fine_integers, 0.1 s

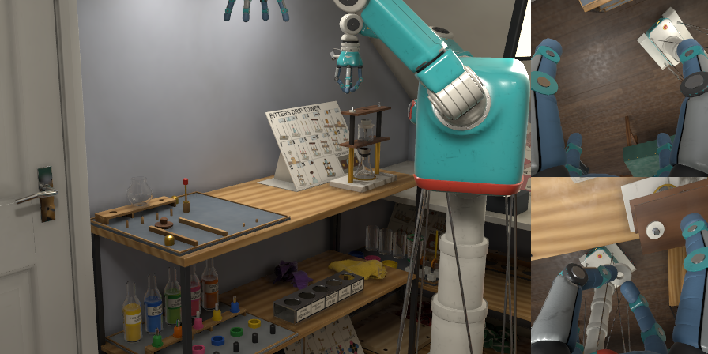R 418 -482 1219, 1 1 -100, -99 -14 -1, 10, tips 0 -12 122, 76 0 122, 0 11 121, -83 0 119. L 503 240 1467, 0 0 -100, 0 -100 0, 126, tips 0 73 123, 73 0 123, 0 -73 123, -73 0 123. Base. Camera -40 1854 1493, 30 -92 -24, -95 -31 0
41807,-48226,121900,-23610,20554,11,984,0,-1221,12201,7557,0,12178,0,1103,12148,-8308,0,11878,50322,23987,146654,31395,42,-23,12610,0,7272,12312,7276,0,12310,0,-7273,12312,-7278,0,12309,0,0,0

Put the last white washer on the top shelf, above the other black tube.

40039,-53243,123264,-24288,19874,98,54,0,-647,11906,7550,0,12130,0,201,11678,-8485,0,11755,50330,23981,146658,31396,42,-31,12610,0,7273,12311,7281,0,12308,0,-7280,12308,-7280,0,12308,1,0,0
